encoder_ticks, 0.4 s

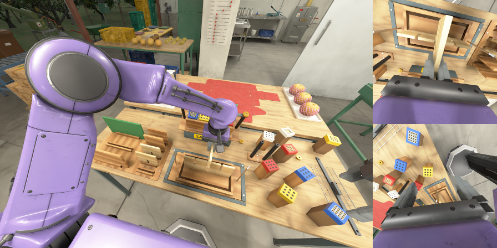R joints 131 99 83 131 3 -164 42, 307 -380 322, 0 1 -100, -94 35 0, 94. L joints 142 -4 44 96 -10 -65 70, 441 -25 211, 0 0 -100, 4 100 0, 11. Torso joints 769. Base. Head 13 47. Camera 128 17 677, 67 15 -73, 22 -98 0
3536,3172,2987,3544,2087,185,2531,94,3660,2002,2543,3142,1932,1308,2849,11,769,0,0,2048,2193,2580

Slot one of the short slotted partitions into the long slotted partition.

3537,3172,2987,3543,2086,185,2530,94,3638,1987,2528,3148,1911,1349,2841,0,769,0,0,2048,2193,2580
